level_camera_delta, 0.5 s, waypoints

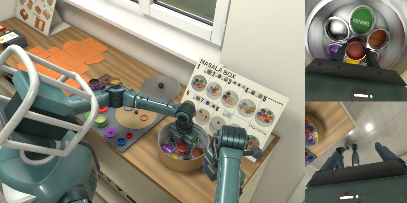R 184 745 439, 0 100 0, 43 0 -90, 110. L 125 1001 775, 1 100 0, 74 -1 -68, 56. Base. Camera 1035, 0 69 73, 100 0 0

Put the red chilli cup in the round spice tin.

L500499500500500500515 B500500500
